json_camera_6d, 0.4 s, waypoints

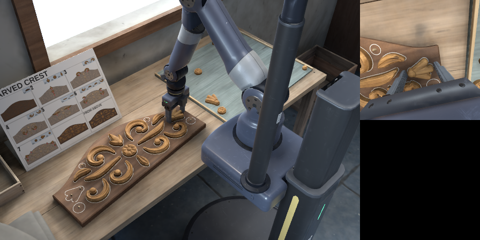R -17 -22 1581, -1 70 71, 64 -54 55, 72. Base. Camera 1136, 0 -71 -70
{"arm": {"position": [-0.017, -0.022, 1.581], "rotation": [-0.770, -0.458, 0.444, 0.638, -0.542, 0.547], "gripper": 0.072}, "base": [0.000, 0.000, 0.000]}

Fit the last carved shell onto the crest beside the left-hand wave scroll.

{"arm": {"position": [-0.008, -0.050, 1.562], "rotation": [-0.774, -0.447, 0.449, 0.633, -0.542, 0.553], "gripper": 0.072}, "base": [0.000, 0.000, 0.000]}
